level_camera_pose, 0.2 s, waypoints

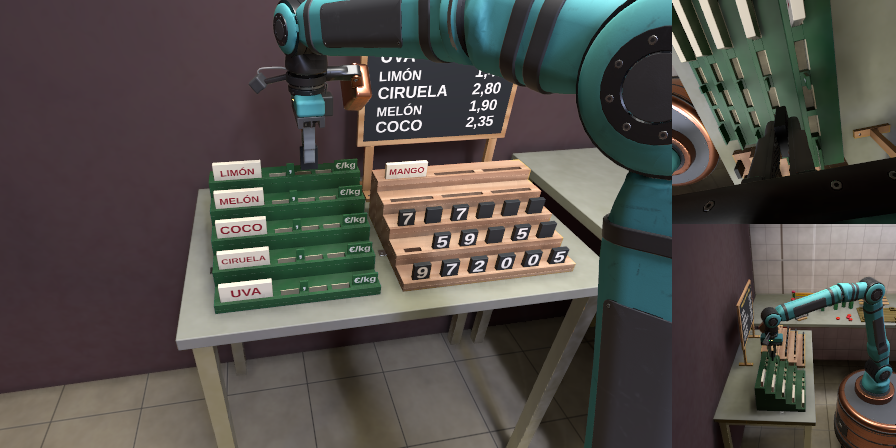R -46 356 752, 1 100 0, -18 0 98, 10. Camera 526, 1 57 82, 100 -2 0
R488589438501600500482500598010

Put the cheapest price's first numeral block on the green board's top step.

R476587442500600500482500598000
